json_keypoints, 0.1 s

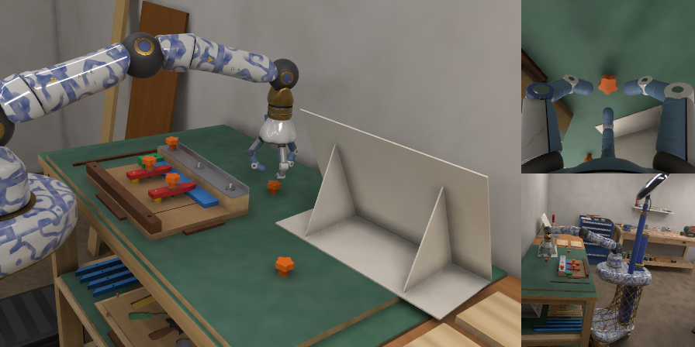R 683 -126 68, 0 -1 -100, 59 -80 1, 47, tips 0 -31 132, 27 16 132, -27 16 133. Base. Camera -132 -1052 593, 59 71 -39, 79 -61 8
{"arm": {"points": [682.8, -124.9, 188.0, 663.4, -99.3, 67.7, 703.0, -152.9, 68.3], "thumb": [0.0, -31.4, 132.5], "index": [26.8, 15.9, 132.3], "middle": [-27.2, 15.7, 132.6]}, "base": [0.0, 0.0, 0.000]}

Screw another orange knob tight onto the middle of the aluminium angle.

{"arm": {"points": [682.2, -124.0, 160.7, 663.0, -98.4, 40.3, 702.7, -152.0, 41.1], "thumb": [0.0, -31.5, 132.4], "index": [26.9, 15.9, 132.2], "middle": [-27.3, 15.7, 132.5]}, "base": [0.0, 0.1, 0.000]}
